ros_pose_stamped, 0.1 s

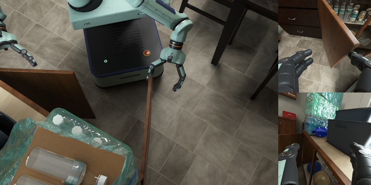R 458 -507 866, 98 19 -7, 20 -97 14, 152, tips 0 -92 177, 15 90 178, -15 90 178. L 584 135 684, 59 -35 -73, -51 -86 0, 110, tips 0 84 172, 15 -48 178, -15 -48 178. Camera 1152 -80 2012, -38 6 -92, 21 98 -2
right_pose: {position: {x: 0.4576, y: -0.5068, z: 0.8662}, orientation: {x: -0.720, y: -0.122, z: -0.683, w: 0.017}}
right_gripper: {position: 0.1523}
right_thumb: {thumb_x: 0.0000, thumb_y: -0.0918, thumb_z: 0.1767}
right_index: {index_x: 0.0152, index_y: 0.0901, index_z: 0.1782}
right_middle: {middle_x: -0.0152, middle_y: 0.0901, middle_z: 0.1782}
left_pose: {position: {x: 0.5841, y: 0.1349, z: 0.6842}, orientation: {x: 0.897, y: -0.245, z: 0.356, w: 0.096}}
left_gripper: {position: 0.1096}
left_thumb: {thumb_x: 0.0000, thumb_y: 0.0838, thumb_z: 0.1716}
left_index: {index_x: 0.0152, index_y: -0.0483, index_z: 0.1781}
left_middle: {middle_x: -0.0152, middle_y: -0.0483, middle_z: 0.1781}

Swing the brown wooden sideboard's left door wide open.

right_pose: {position: {x: 0.4597, y: -0.5077, z: 0.8646}, orientation: {x: -0.721, y: -0.121, z: -0.682, w: 0.017}}
left_pose: {position: {x: 0.5861, y: 0.1343, z: 0.6821}, orientation: {x: 0.897, y: -0.245, z: 0.356, w: 0.096}}
left_gripper: {position: 0.0683}
left_thumb: {thumb_x: 0.0000, thumb_y: 0.0459, thumb_z: 0.1766}
left_index: {index_x: 0.0152, index_y: -0.0443, index_z: 0.1781}
left_middle: {middle_x: -0.0152, middle_y: -0.0443, middle_z: 0.1781}
